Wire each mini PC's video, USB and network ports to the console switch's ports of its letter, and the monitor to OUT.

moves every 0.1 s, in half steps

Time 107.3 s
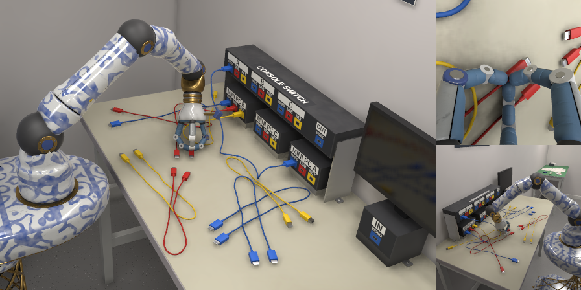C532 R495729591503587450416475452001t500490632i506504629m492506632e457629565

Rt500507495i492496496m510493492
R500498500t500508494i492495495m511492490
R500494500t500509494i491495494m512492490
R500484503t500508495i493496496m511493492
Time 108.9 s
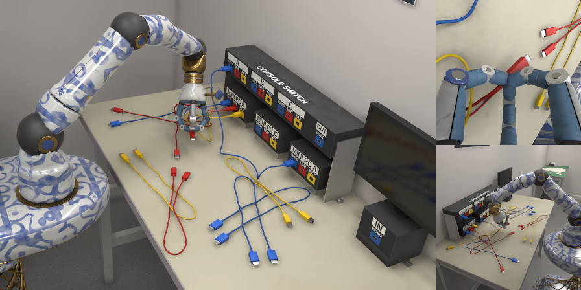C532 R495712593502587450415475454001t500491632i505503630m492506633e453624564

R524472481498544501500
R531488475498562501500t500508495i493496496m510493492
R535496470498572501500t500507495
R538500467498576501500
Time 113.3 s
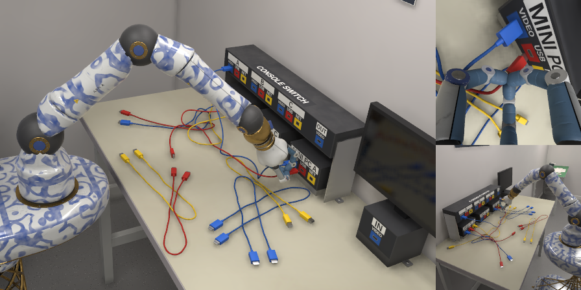C532 R564717552552581526575471440000t500491633i505503631m493505634e463622537

R510500500
R510502500
R511502501
R511500501
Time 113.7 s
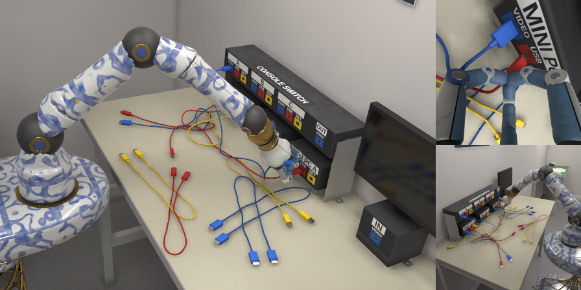C532 R566717552552581526575471440000t500491633i505503631m493505634e464623537

R509502505498504494500
R506502508496508488500
R506502511494510487500t500509494i491495494m512492490
R507504509494512487500t500510493i490494493m513491489
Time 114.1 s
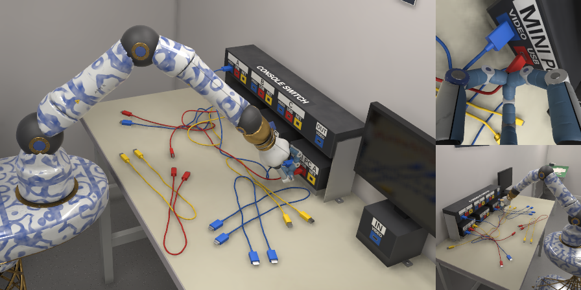C532 R567718552559578521569464437000t500491633i505503631m492505634e463623538

R512502511496508488500t500511492i489494491m514491487
R514500512498504494500
R516500510499502498500t500512492m515491487
R517502512
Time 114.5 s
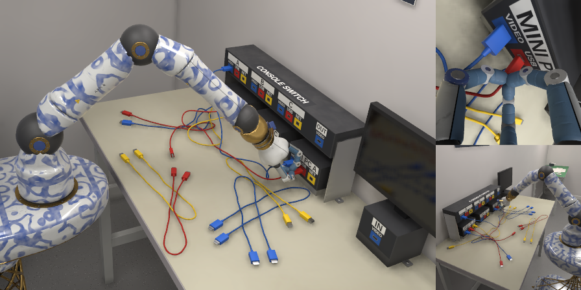C532 R568718553562576517566461436000t500490633i505502630m492505633e463623540

R522502511
R522502508
R523500510
R527500512
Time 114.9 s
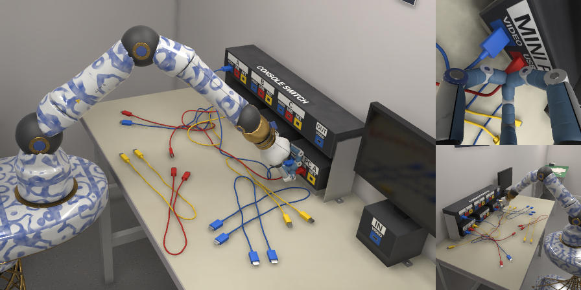C532 R569718554562576518566461436001t500489633i505502630m492504633e464624541

R504504502500500500500
R502502503
hold
R505500503
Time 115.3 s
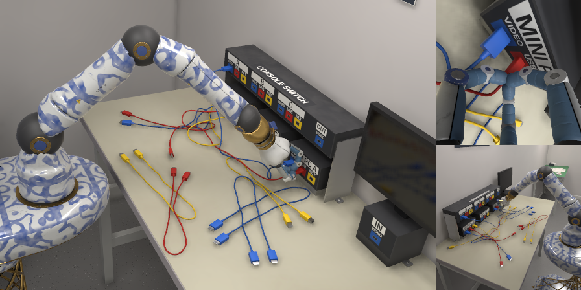C532 R569718554562576518566461436000t500490633i505502630m492505634e464623540

hold
hold
hold
hold
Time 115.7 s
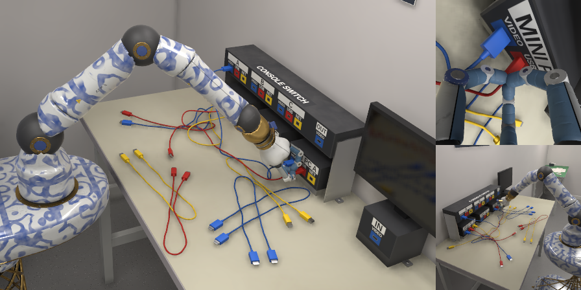C532 R569718554562576518566461436000t500490633i505502630m492505634e464623540

R504500505500500497500
R502500503t500509493i492496493m512493489
R498498501t500502497i500500499m504498495
R493496498t500494499i508505502m495502499
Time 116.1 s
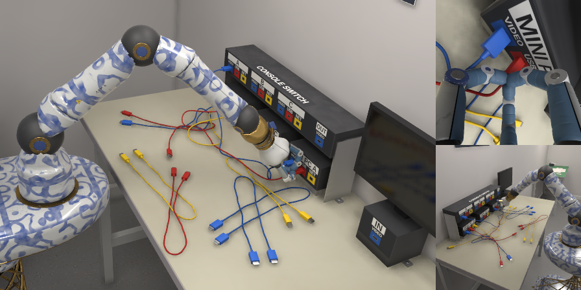C532 R568718554563576518566461436001t500490633i505503630m492506633e463623539

R482490494t500492499i510506502m493503499
R470482488t500492501m492503500
R456470484t500494500m496502500
R445458482500504500500t500498500
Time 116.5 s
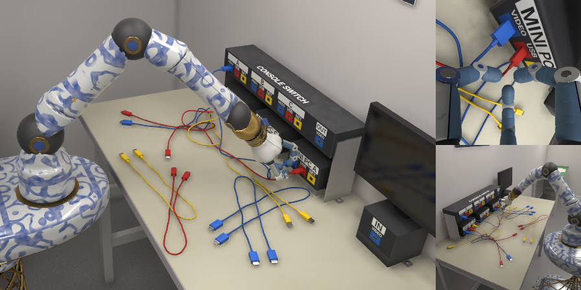C532 R561713551563575518565460436019t500481632i514508632m485508632e459618536

R428452493500514503500t500501500
R416456510499526506500
R420466528501536507500
R433476538503540508500e418494621
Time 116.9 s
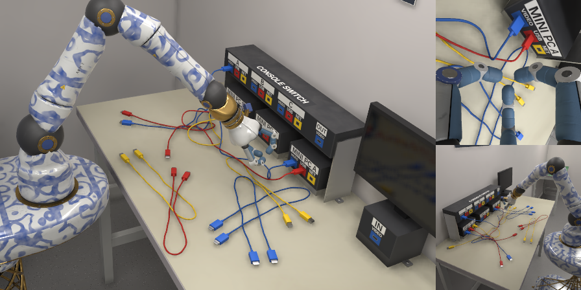C532 R545705554563578506553463424018t500483633i515509632m485508632e442609547

R438480544502542506500e419512626
R429480549503550508500e406530636
R419476556503558508500e393552646
R416470561503560508500
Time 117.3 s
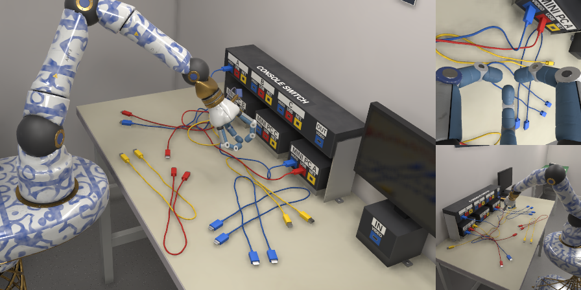C532 R530701563557581487524468408018t500483633i515509632m485508632e424613573

R413468564505562506500
R410470564505564506500
R413474561507562505500
R423478554505554503500
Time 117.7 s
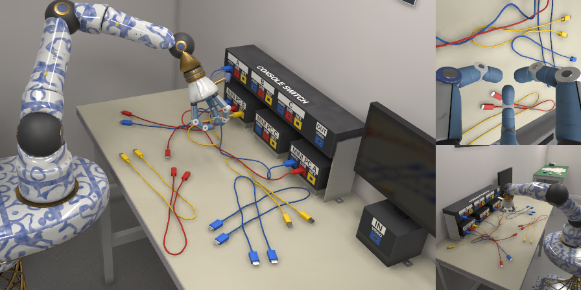C532 R511696575543584469483473405018t500483633i515509632m485508632e405628593

R434480545505546503500
R452486533505534503500
R469490522502524503500
R483494511501514502500
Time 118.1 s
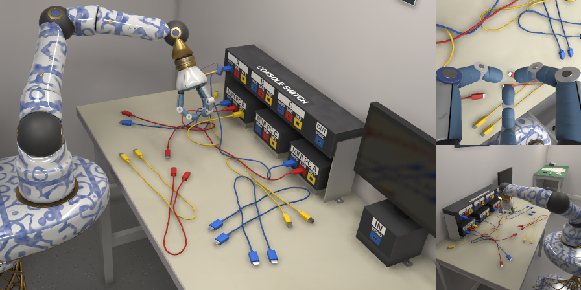C532 R502693581534586462463475410018t500483633i515509632m485508632e399635597

R494498505
hold
hold
hold
B498503500
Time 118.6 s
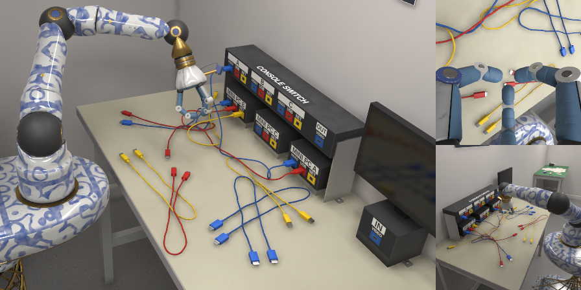C532 R501693582534586462462476411018t500483633i515509632m485508632e399635598

B493509500
B488517500
B484523501
B482527501
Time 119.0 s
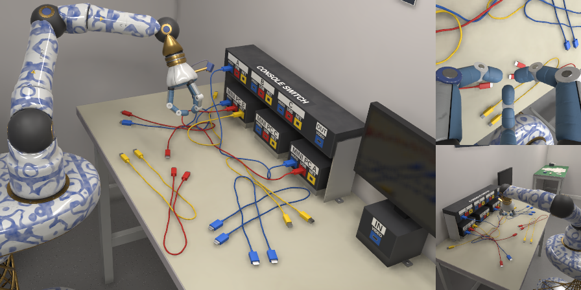C532 R493693586534586462462476411018t500483633i515509632m485508632e392635601

B480530501
B478531501
B478531501
B480528501
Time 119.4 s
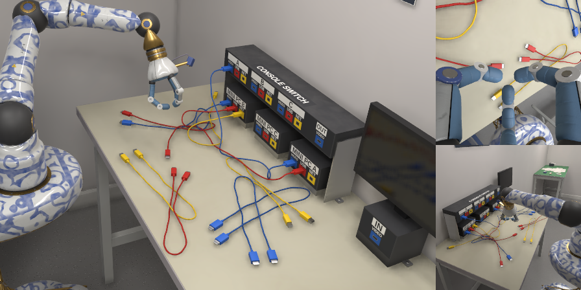C532 R478693594534586462462476411018t500483633i515509632m485508632e378635608

B484525501
B487519501
B491513500
hold
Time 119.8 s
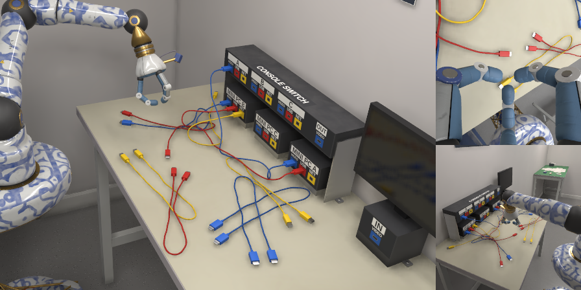C532 R471693598534586462463476411018t500483633i515509632m485508632e369635613

hold
hold
hold
hold
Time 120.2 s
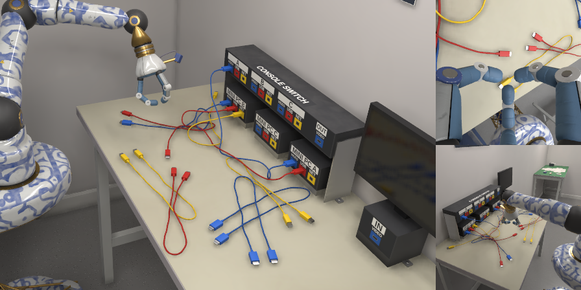C532 R471693598534586462463476411018t500483633i515509632m485508632e368635613

R500516497
R502534493
R504552492
R503564490500498503500
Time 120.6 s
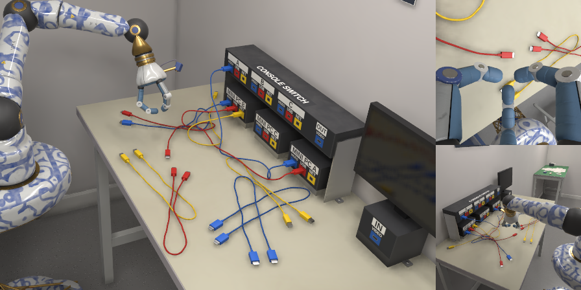C532 R471701596534586462463475411018t500483633i515509632m485508632e369637615

R503558490
R502542493
R502522496
hold
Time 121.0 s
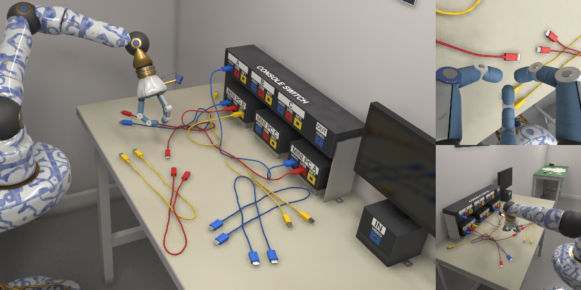C532 R472709595533586462464475410018t500483633i515509632m485508632e371640616

hold
hold
R502506499500508500500
R505514496500518500500
R509524493500530500500
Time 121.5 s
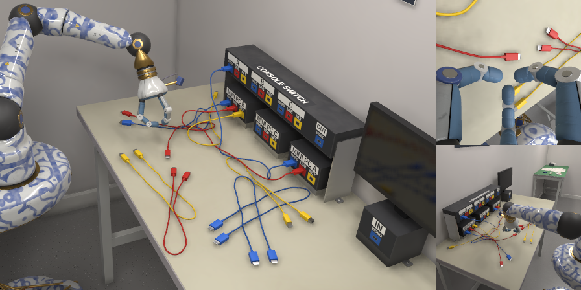C532 R472711595531586460458475413018t500483633i515509632m485508632e372642617

R513534490501540502500
R515542490501550502500
R517546489500554500500
R516542488500550500500
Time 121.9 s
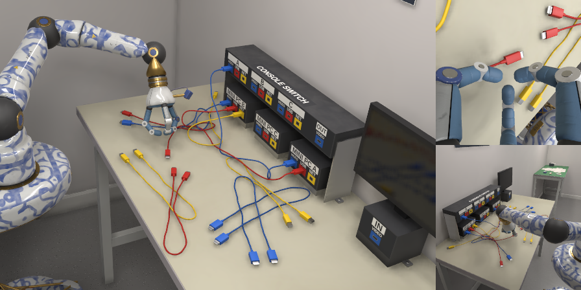C532 R475719593515586452431475432018t500483633i515509632m485508632e384653621

R513536487503542500500
R510530490503532500500
R505522491500520500500
R502518493500510500500
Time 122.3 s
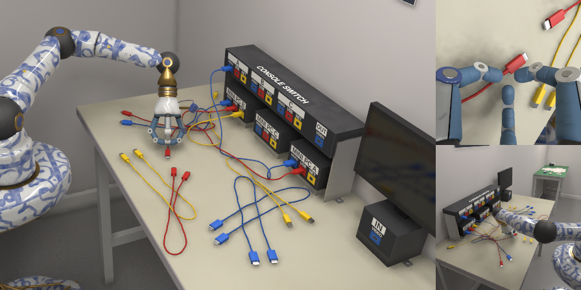C532 R476725590503587450417475451018t500483633i515509632m485508632e393659621

R501516494
R501516494
R499514493500500500500
R501508494
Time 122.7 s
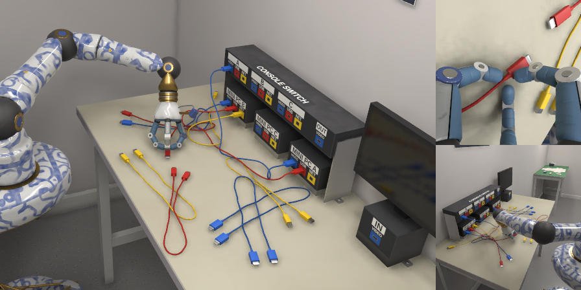C532 R476729589502587450416475452018t500483632i515509632m485508632e394660621

R500504497m500500501
hold
R500504497
Rt500499501
R501506494
R501508494t500502501i498499500m501499501
Rt500504501i496498500m503498501
Rm503498501
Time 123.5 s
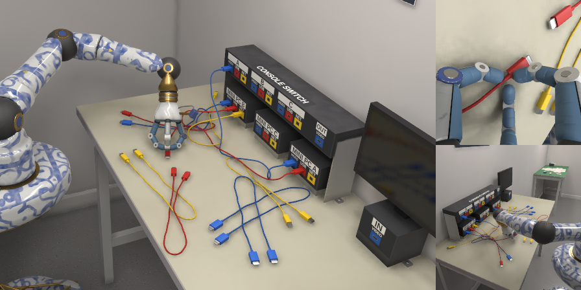C532 R476729589503587451416475452015t500485632i513508632m487509632e395660621

Rt500504500i496497500m503497500
R501506494t500504500i496497500m503497500
Rt500504500m504497500
Rt500499500i496498501
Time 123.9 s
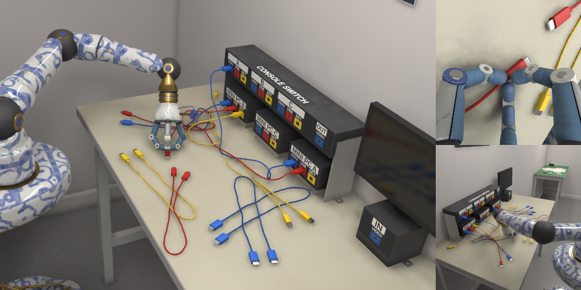C532 R476729588502587450416475452007t500489633i510507632m490506632e395660621

Rm504498500
Rm499500500
Ri496498501
Rm500500499
hold
Ri496497501
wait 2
Rt500502499i497498498m504498498
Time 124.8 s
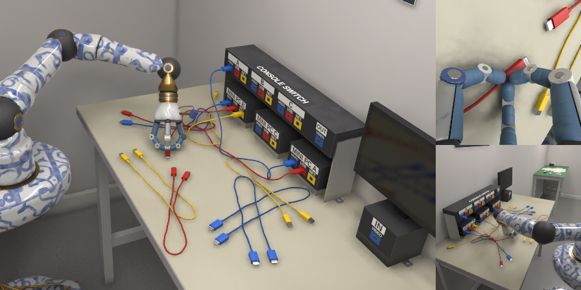C532 R476729588503587450416475452007t500487632i509505632m490505633e395660621

R500510500t500506496i492495494m508495494
Rt500510494i488493490m513493490
Rt500510494i488493492m513492490
R502500499e498504501
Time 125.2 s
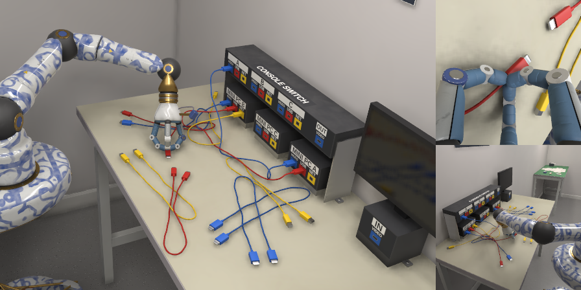C532 R476729588502587450416475452001t500490632i505502629m493506632e395660621

R500494500i491495494e497506502
R500484500t500509494m512492490
R498474504t500506496i494497497m509494493
R499462508
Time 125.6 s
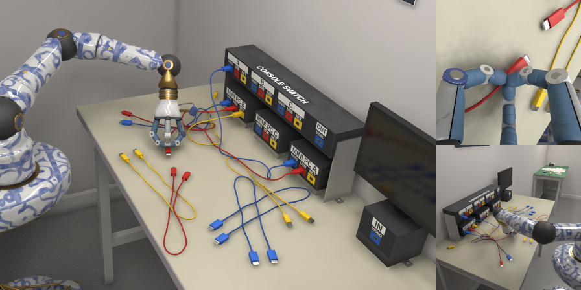C532 R476725589502587450416475452001t500490632i505502629m492505632e394660621

R500456513t500507496
R500458510
R499468508
R500482503
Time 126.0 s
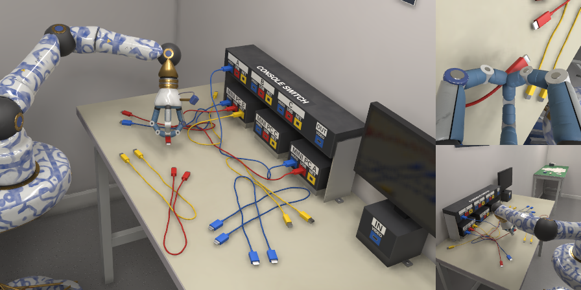C532 R476718591502587450416475452001t500490633i505502630m492505633e393656620

hold
hold
R500500500
R500496500
R500482500
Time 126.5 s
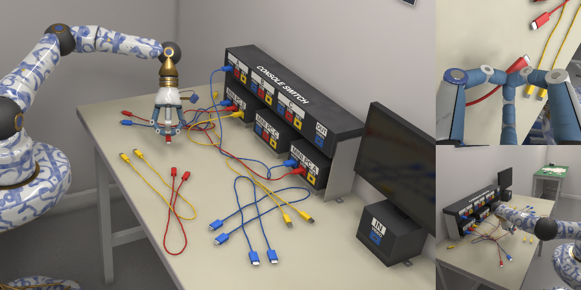C532 R476717591502587450416475452001t500490633i505502630m492505633e393655620

R500464500
R500438500
R502418503500494500500
R511414520500474500500
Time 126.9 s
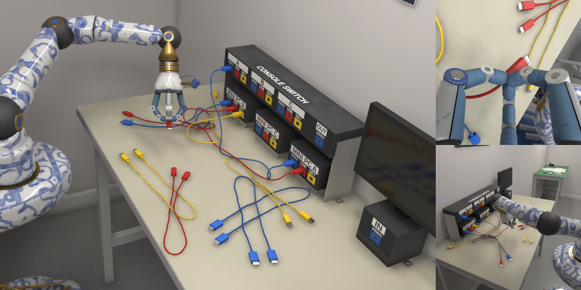C532 R477703592505587451418475448001t500490633i505502630m492505633e393649618

R517428538497452500500t500508495i493496496m510493492
R524450550496438498500e465472495
R528468554496428498500t500509494i491496495m512492491e461476495
R528478554497426500500t500510493i490495493m513491489
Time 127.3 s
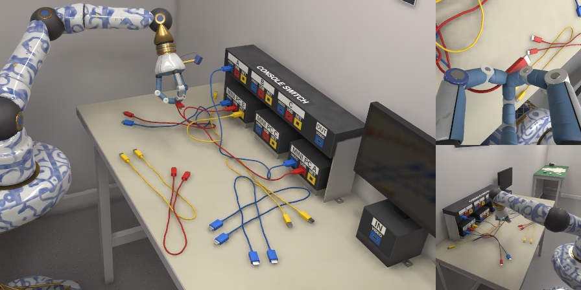C532 R483693603527586457450474417000t500490633i505502630m492505633e386642616

R528478554499426498500t500511492i489494492m514491488
R529478553499426496500
R531478555499424496500
R531480555500426497500
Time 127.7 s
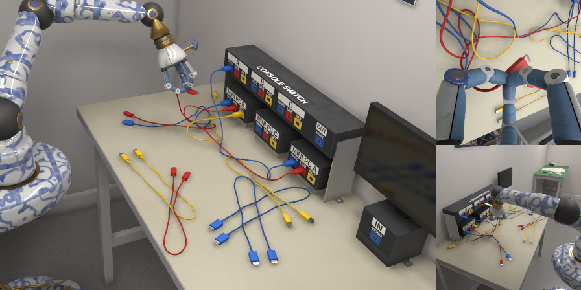C532 R490688615548585477500473404000t500490633i505502630m492505633e381633612

R532480554500426497500
R533480551500424497500
R533480551500424497500
R535480551503428498500
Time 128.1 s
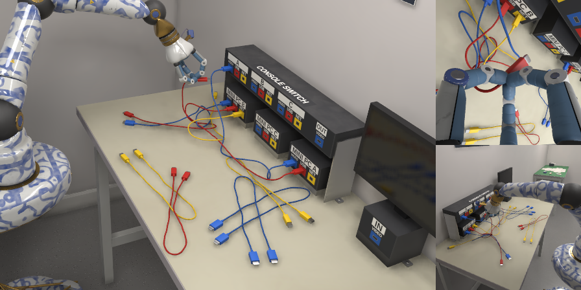C532 R497684627554584505550472418000t500490633i505502630m492505633e385622602

R538484551503436498500e554470455
R542492546503450498500e557492472
R544502539502464499500
R549510533503478500500
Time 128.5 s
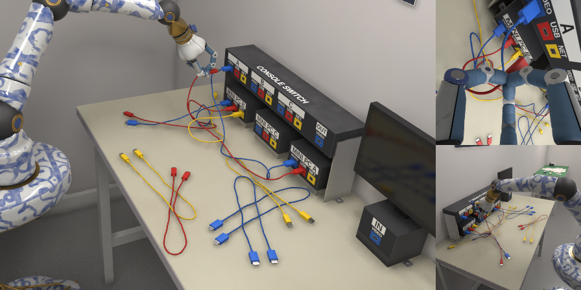C532 R506683637551583523574472438000t500490633i505502630m492505633e397620596

R549516530503490500500
R545516525
R535514518
R520508509t500508494i492496495m511493491
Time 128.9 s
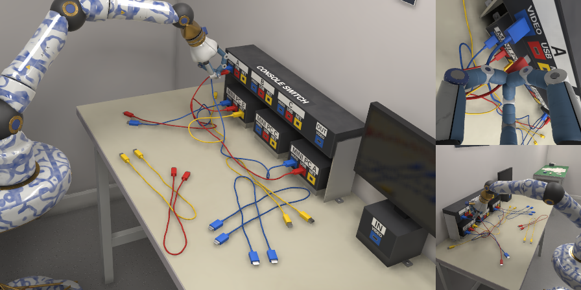C532 R515686642550583524575473440000t500490633i505502630m492505633e407627597

hold
hold
hold
hold
R506500501
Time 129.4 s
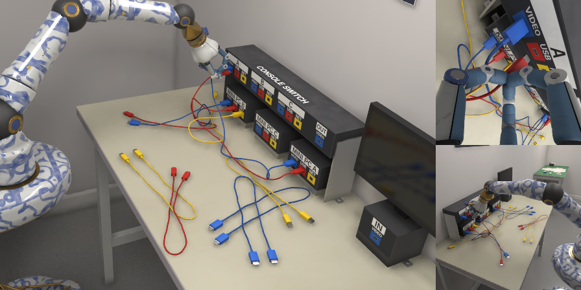C532 R515686642550583525575473440000t500490633i505502630m492505633e408627598

R508500501
R511502501
R511500501
R511502501
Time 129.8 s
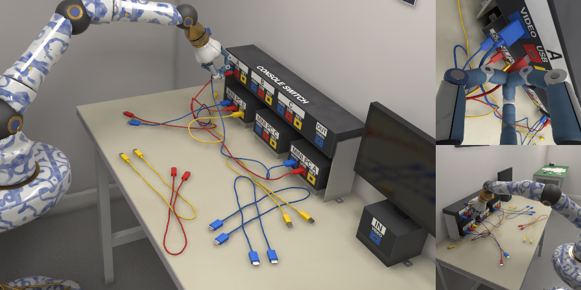C532 R517686642550583525575473440000t500490633i505502630m492505633e410629598

R511502504
R510502503
R510502500
R511502501
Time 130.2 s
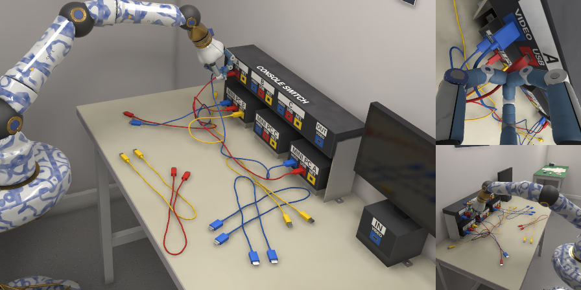C532 R520687643550583525575473440000t500490633i505502630m492505633e412631598

R511502504500502500500
R509500505498502501500
R509498505498502501500t500509494
R512498506t500510493i491495493m513492489
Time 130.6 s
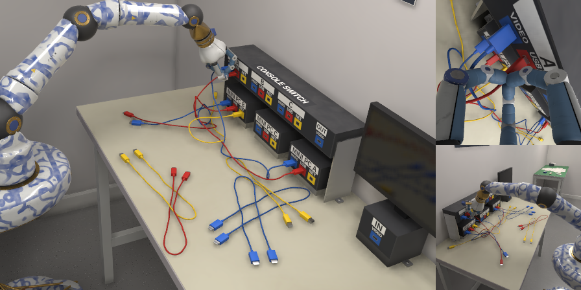C532 R521687644549584523574473439000t500490633i505502630m492505634e415634598

R513498507500502500500t500511492i490495492m515491488
R516500508i489494491m515491487
R519502508
R518502506
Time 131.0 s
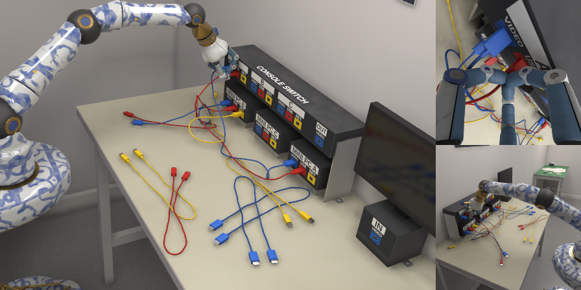C532 R522687644549584523574473439000t500489633i504502630m492504634e417636598

R519500508
R523502510i489495492
R527502512
R504502502
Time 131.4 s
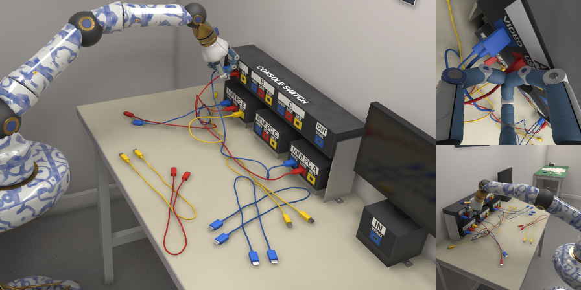C532 R523687644549584523575473439001t500488633i504501630m492503633e419637598

R502502503502502499500
hold
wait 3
Rt500511493i491496493m514493489
R504500502t500504496i499500498m506498494
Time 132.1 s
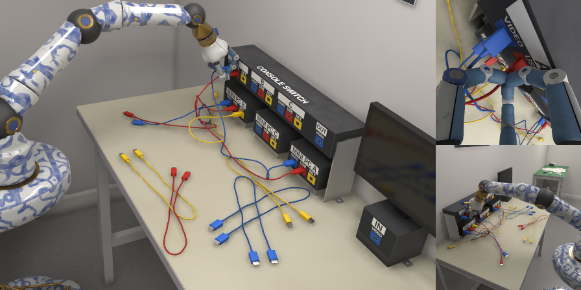C532 R522687644549584523574473438001t500489633i504501630m492504634e417636598

R499498498t500497499i507505502m497503498
R491496495t500494499i510507502m493505499
R478486489t500493500i510507503m492505500
R468476482m495503501
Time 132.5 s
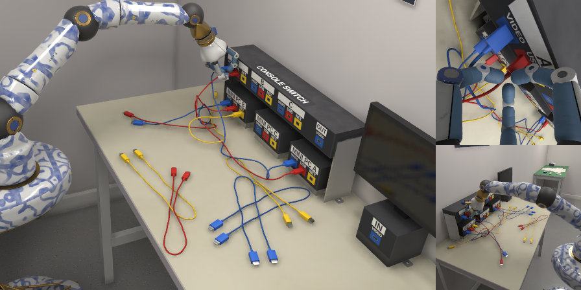C532 R521686643549584523574473438014t500484632i512507632m487508632e414633598

R452468472t500499501i502502501
R440464456500498500500
R446476428498490501500
R460496401498480501500
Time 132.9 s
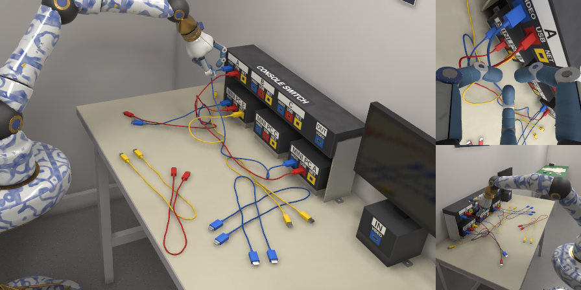C532 R509680634549584525576473441018t500483633i515509633m485509632e402619592

R472514387497474502500
R475518385497472502500
R479520387497472502500e502462425
R480520385497472502500e505472432
